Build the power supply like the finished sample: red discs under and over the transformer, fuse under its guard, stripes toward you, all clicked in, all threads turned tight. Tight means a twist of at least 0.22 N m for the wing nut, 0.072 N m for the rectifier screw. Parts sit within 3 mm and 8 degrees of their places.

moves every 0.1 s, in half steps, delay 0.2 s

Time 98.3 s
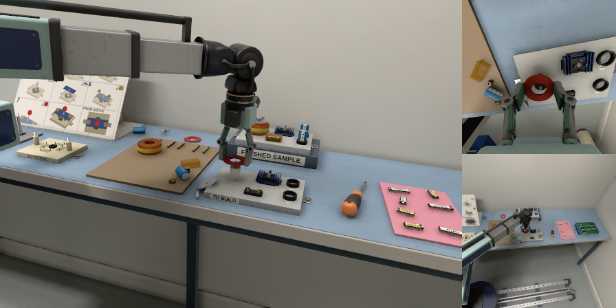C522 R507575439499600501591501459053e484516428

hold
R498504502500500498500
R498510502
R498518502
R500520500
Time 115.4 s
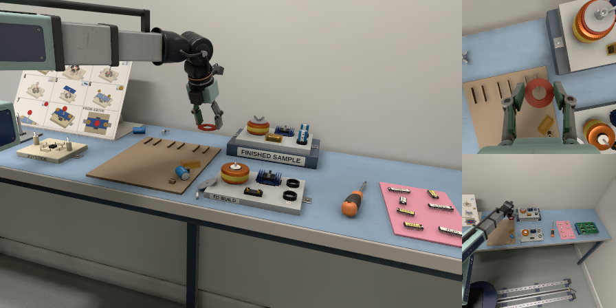C522 R488566484516592535590500457053e458513452

R559502369
R559506369
R555514375
R551522385500502500500
R540538411
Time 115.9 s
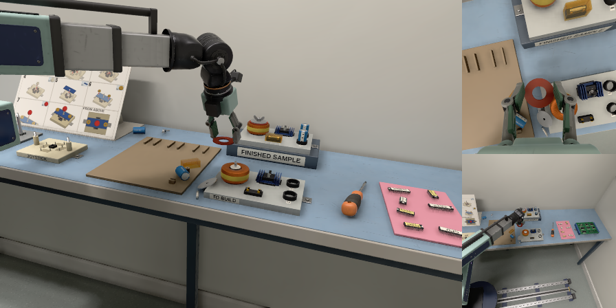C522 R501566455516592535590501457053e468513427

R528548437
R515540466
hold
hold
hold
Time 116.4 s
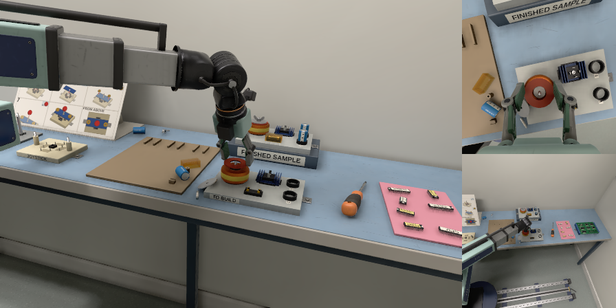C522 R508574440516592535590501456053e475519412

hold
R500506502496500498500
R498510502494500498500
R498514502
R498512502
R500508500
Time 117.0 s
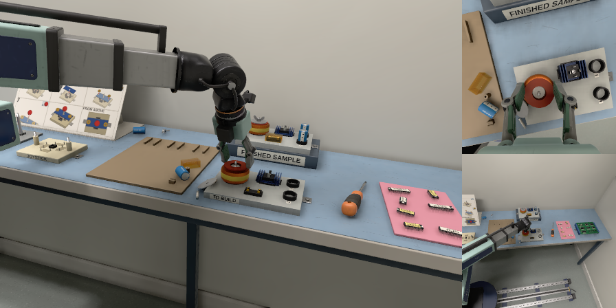C522 R508575440517593533590499456053e475520413

hold
hold
R500504500498500500511
hold
hold
hold
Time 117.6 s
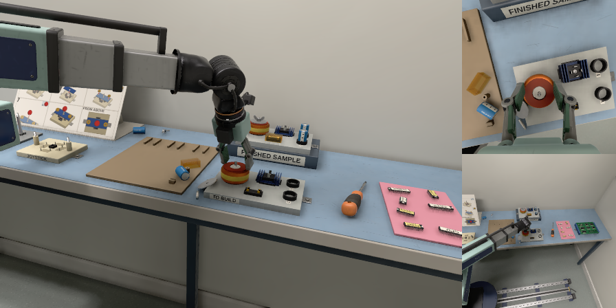C522 R507576440517593532590499456053e474521413

hold
hold
hold
hold
hold
hold
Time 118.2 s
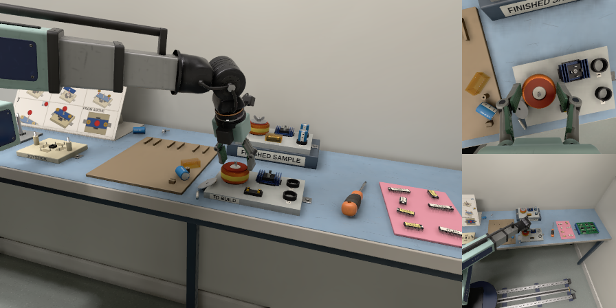C522 R507577440517593532590499456064e474521413

R500470500498492500500
R498442500494480498500
R490434496486454496500
R480446492480430496500
R472468487478412495500
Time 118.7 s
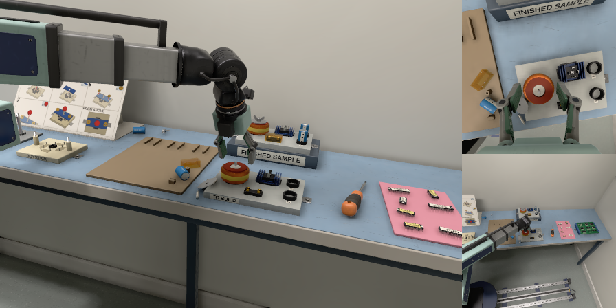C522 R507571440516594531593497462064e475517414

R468480485478404497500
R464490483482402500500
R462496481484400502494
R460502481488400504500
R460508481490400506500
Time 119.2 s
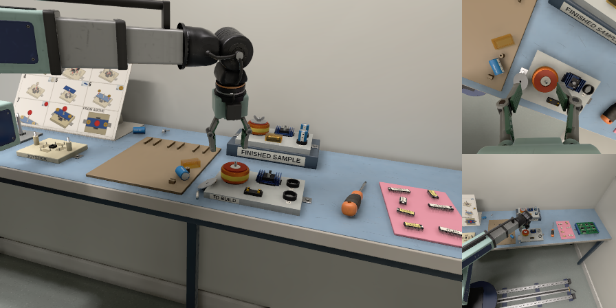C522 R501565437501598522596493527064e477509416

R460518483494400508500
R464528483498402510500
R470544487500410512500
R478554493502424510500
R488544498502450508500
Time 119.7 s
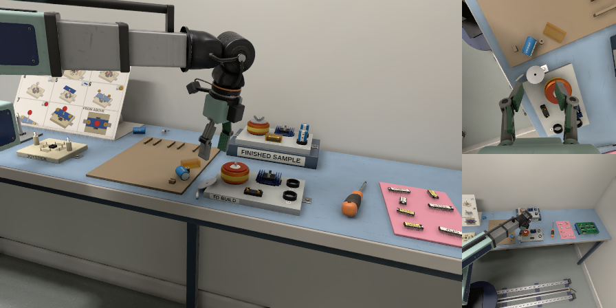C522 R493567433486598511559499581058e478511418

R494524498
hold
hold
hold
R496520502
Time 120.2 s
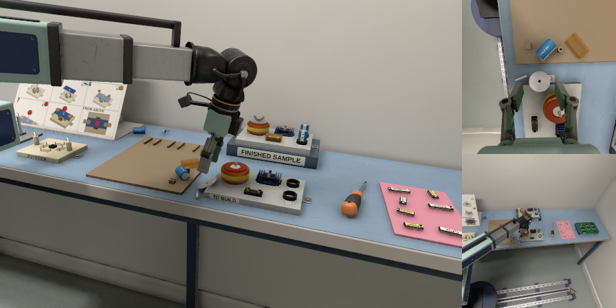C522 R490575432477597506527500596058e480517420

R492540504500500502500
R488556506
R488558506500500502500
R490544504
R494528502
hold
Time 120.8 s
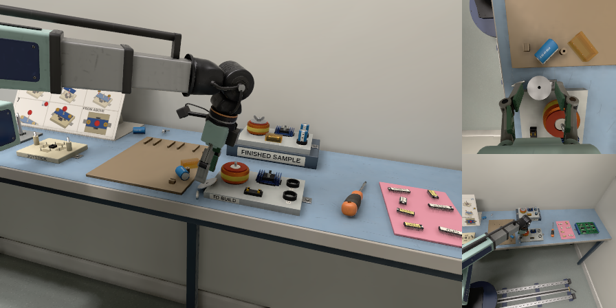C522 R489582433476597506527501596058e479524421

hold
hold
R500500500500500500486
hold
hold
hold
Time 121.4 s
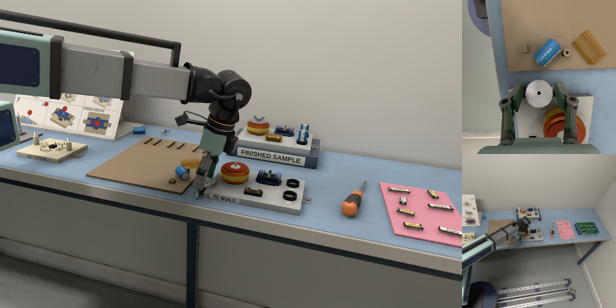C522 R488586433476597506527501596058e479527421

R500498500
R500492500
R500484500
R500484500
hold
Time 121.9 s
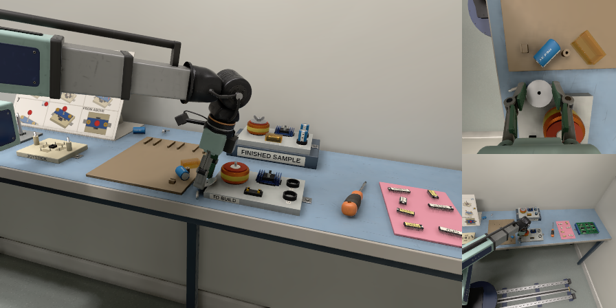C522 R488585433476597506527501596048e479527421

hold
hold
R500474500502504502500
R504448502504508504500
R514420504510518510500
R526412509516526518500
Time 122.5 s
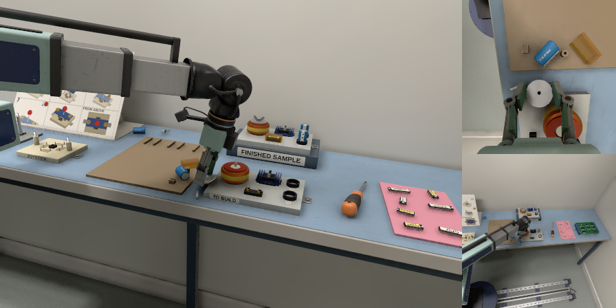C522 R488584433476597506527501596048e479525421

R548420513521538527500
R566438518525546535500
R577464522527550541500
R576488520525548543500
R560518515521540539500
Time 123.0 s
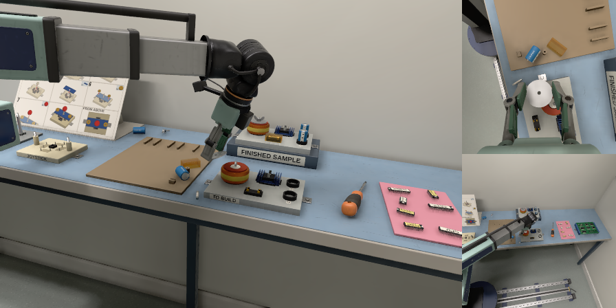C522 R493568435468593520544496590048e490514415

R538536511515530530500
R518536506510518520500
hold
hold
hold
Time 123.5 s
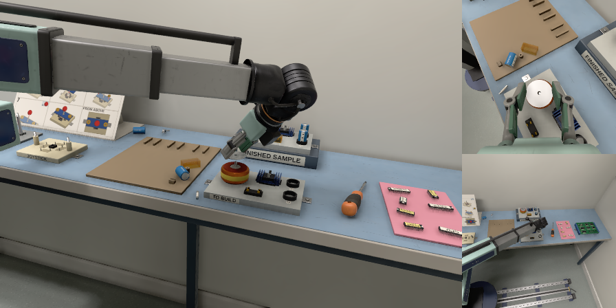C522 R506568439454576546570499572048e508523407

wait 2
R500506500500500498500
R500512500
R500518500500500498500
R500520500500500498500
hold
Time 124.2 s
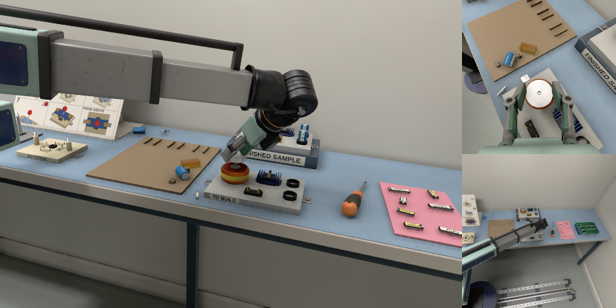C522 R507571439454575547571500570048e509525406

R500508500
hold
hold
hold
R500504500
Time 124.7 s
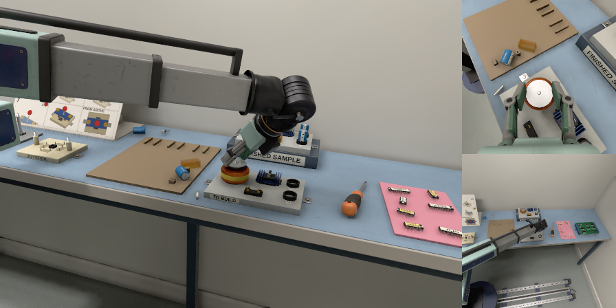C522 R507573439455575548571499570048e508527406

R500506500
R500510500
R500508500
R500506500
hold
hold
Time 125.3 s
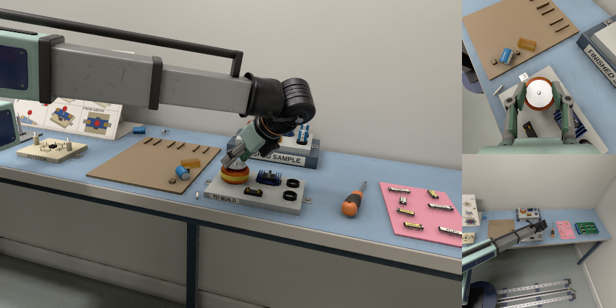C522 R507575439454575547571499570048e508528406

hold
R500502500500500500510
R500502500500500500508
hold
hold
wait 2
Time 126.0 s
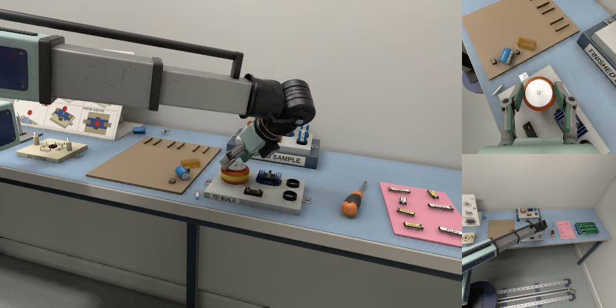C522 R507575439454575547571499570056e508529406

R498470498500496494500
R492444494498488484500
R474442481493472464500
R455466467487456448500
R437494452482442438500
R427510444480436437483
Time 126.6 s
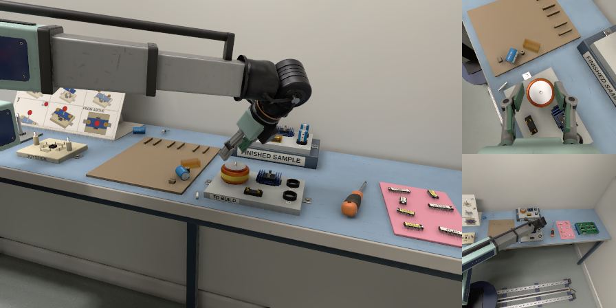C522 R504568437460582542564492577056e505521407

R425522440475434441500
R429530444471434447500
R443540455469438453500
R459546465471444461500
R476536479479462473500
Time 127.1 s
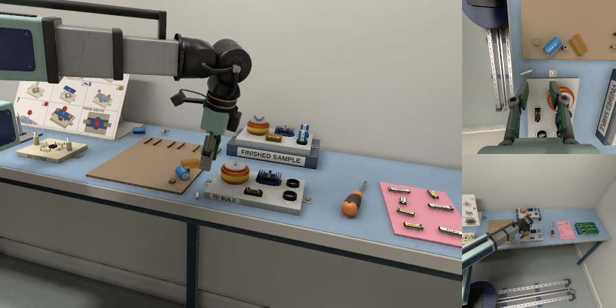C522 R489571425487598513517489598039e476514410

hold
R498506498496494496500
hold
R500500500
hold
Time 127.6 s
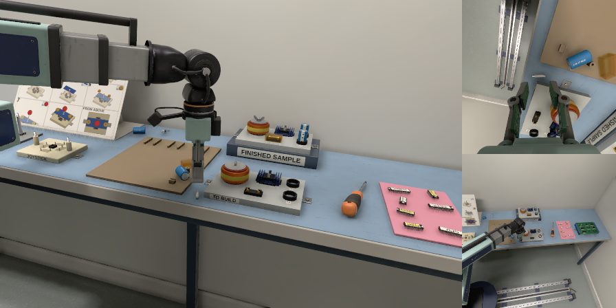C522 R485576422501600500494500600039e462517413

hold
hold
R498500502
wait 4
R500522500
R502542498
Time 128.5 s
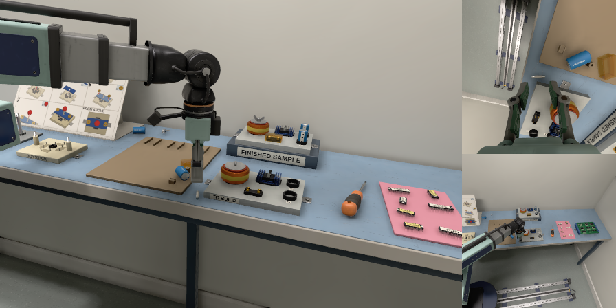C522 R485576422500600500494500600039e462517413

R502560498
R502560498
R500546500500498500500
R500528500
R500514500
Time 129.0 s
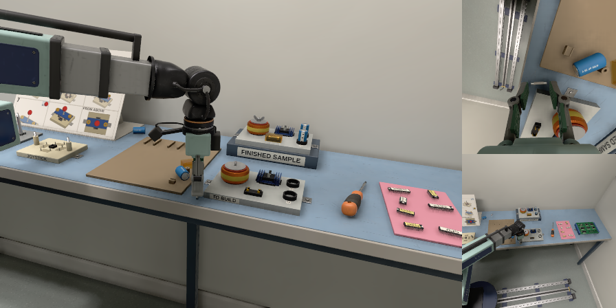C522 R485586422500600500494500600039e462524413

hold
hold
hold
R500498500500500500461
hold
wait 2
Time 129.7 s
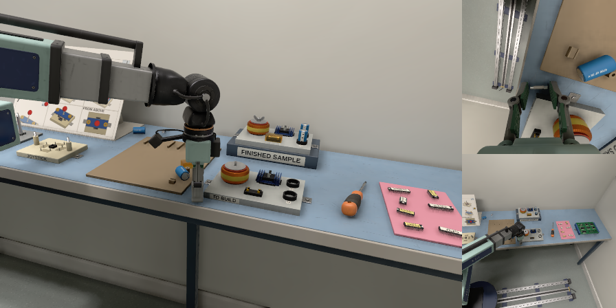C522 R485589422500600500493500600039e462527413

hold
hold
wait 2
R502470500500496500500
R506438500500486500500
R520412498500464500500
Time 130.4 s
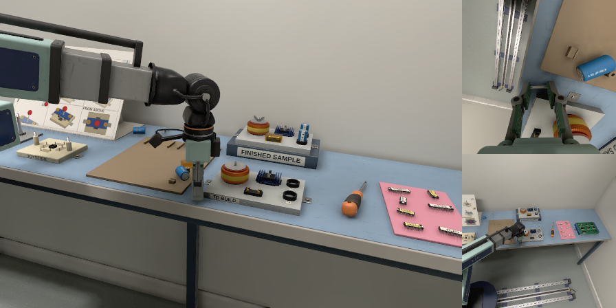C522 R485588422500600500493500600031e462527413

R540410499500442500500
R566430498500426500500
R586454498500416500500
R598478496500412500500
R604494497500410500500
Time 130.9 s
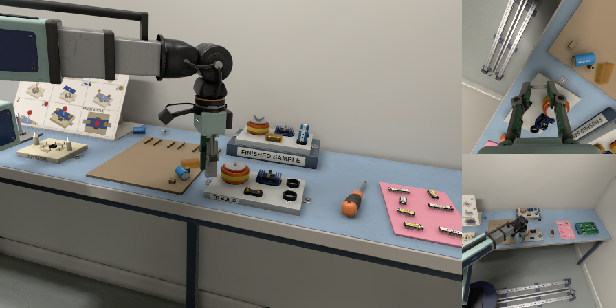C522 R491573422500600500466500594031e467515413

R598510496500410500500
R588524496500414500500
R566544498500424498500
R544554499500438498500
R522544499500460498500
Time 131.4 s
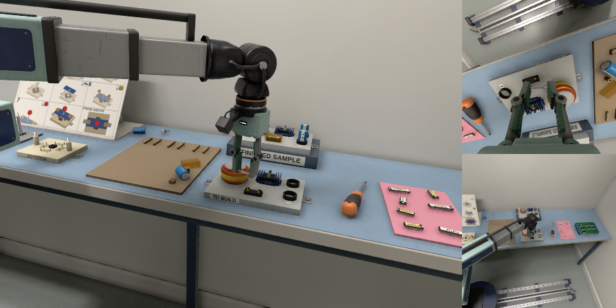C522 R513573421500600501413499549031e488514413

R510524498
hold
R500502500
hold
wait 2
R500504500
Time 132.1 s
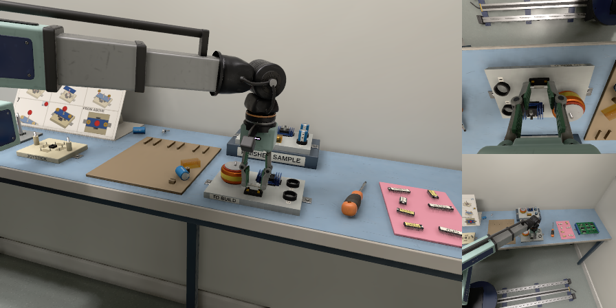C522 R517579421500600501404500527031e493520413

R500508500
R500510500
R500508500
R498506500
hold
hold
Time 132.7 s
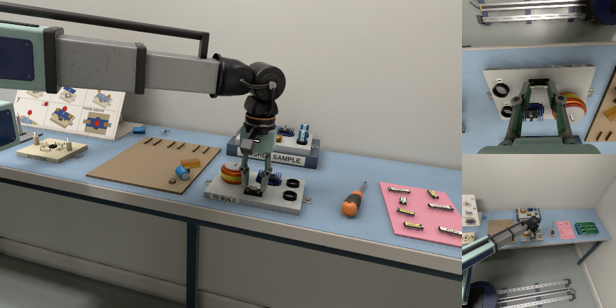C522 R517581421500600501404500527031e493522413

R500500500
hold
R500500500498500500510
R500500500498500500506
hold
hold
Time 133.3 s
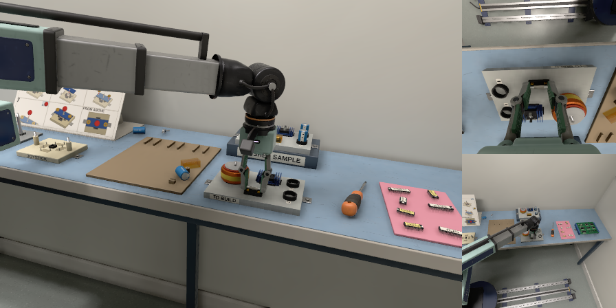C522 R517581421500600500404500527038e493522413

hold
hold
R500492500
R500484500
R500484500
hold
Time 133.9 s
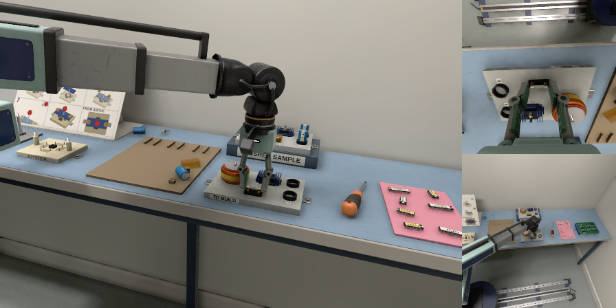C522 R517581421500600500404500527037e493522413

hold
R500500500502500500463
hold
hold
hold
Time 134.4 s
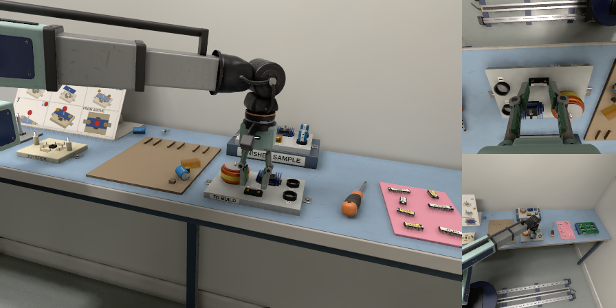C522 R517579421500600500404500527029e493520413

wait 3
R500504500
R500508500
R502514500
R502518500
R500522500
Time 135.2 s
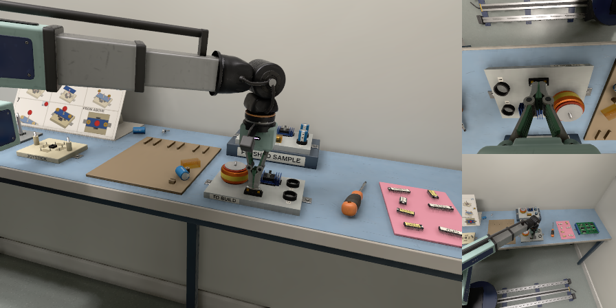C522 R517580421500600501404500527000e493520413

R500524500
R500524500
hold
hold
R500490500
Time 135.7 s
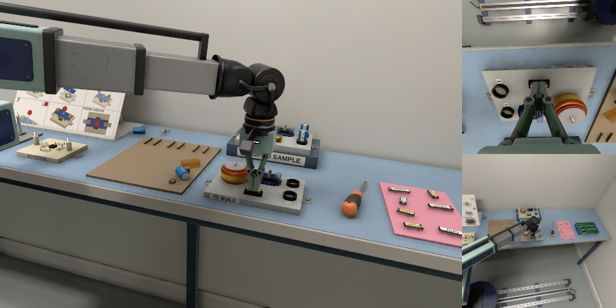C522 R517581421501600501404501527000e493522413

R498462504498496500500
R482436518498484500500
R459422535500470500500
R435438558500462500500
R418462576500458500500
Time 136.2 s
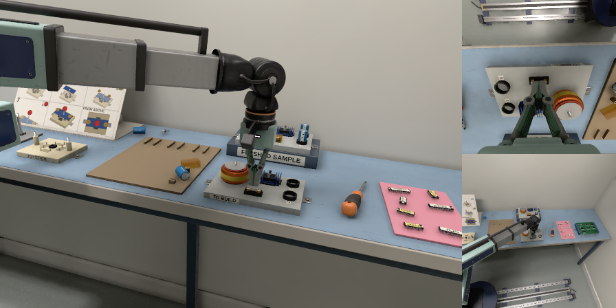C522 R517578421501600500403501526000e493518414

R406480586500458500500
R402490590500458502540
R400494590500460502540
R402498590500460502540
R406504586500460500540
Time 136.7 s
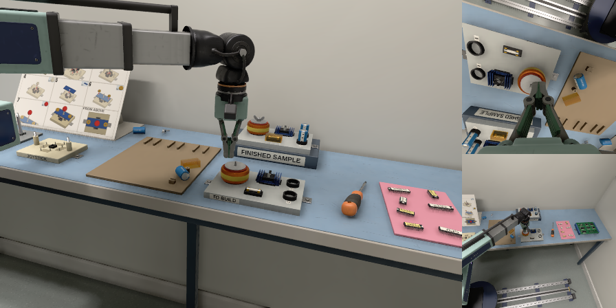C522 R500568437501600500400501495000e477510426

R414512578500460500537
R430526562500462500500
R451536545500466502500
R473530525500478502500
R488518512
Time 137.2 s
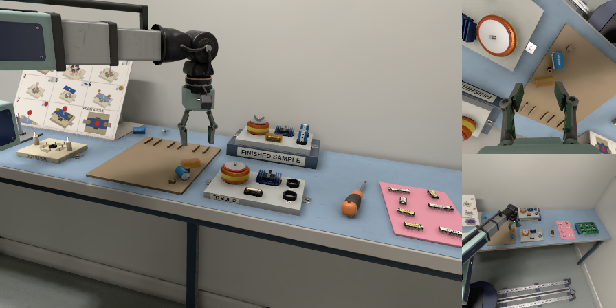C522 R481569454501600499406500466057e460512441

R496504504502496500500
hold
R500500500
R500504500
R502520500
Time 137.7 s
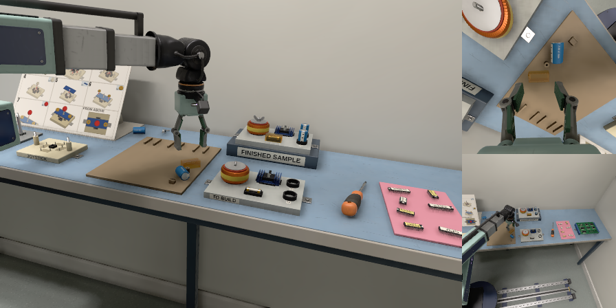C522 R477573458500600500410500456057e457515443

R502540500500498500500
R502556500500496500500
R500558500
R500546500
R500530500
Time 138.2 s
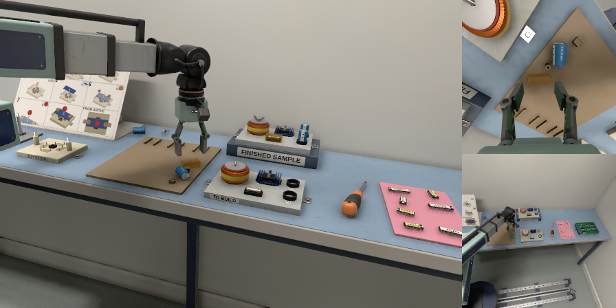C522 R477579458500600500410500456057e457519443

R500516500
hold
hold
R500500500500500500485
hold
